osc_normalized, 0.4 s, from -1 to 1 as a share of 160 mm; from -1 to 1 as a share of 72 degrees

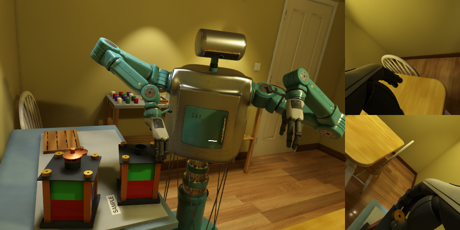R 450 -147 980, -1 -1 -100, 85 52 -1, 18, tips 15 30 124, 24 63 125, 6 63 125. L 379 285 1100, 0 0 -100, -100 0 0, 96, tips 15 12 123, 21 -106 124, 4 -106 125. Base. Camera 1240 -11 1384, -95 -12 -29, -16 98 11

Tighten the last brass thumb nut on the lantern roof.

[0.003, -0.002, 0.004, 0.001, -0.004, -0.635, 0.93, -0.008, 0.007, 0.002, 0.000, 0.000, 0.000, 0.002, 0.004, 0.008, 0.000, 0.000, 0.000, 0.000, 0.000, 0.000, -1.00, 0.000, 0.000, 0.000, 0.000, 0.000, 0.000, 0.000, 0.000, 0.000, 0.000, 0.000, 0.000]
